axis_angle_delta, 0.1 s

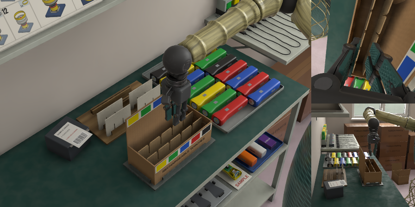R 593 121 1009, 0 0 -100, 100 6 0, 22. Base. Camera -190 893 2108, 54 -48 -69, -66 -75 -1

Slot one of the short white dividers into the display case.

position: 1.3 0.4 5.8; rotation: -0.58 0.69 0.43 0.3
base: 0.0 0.0 0.0
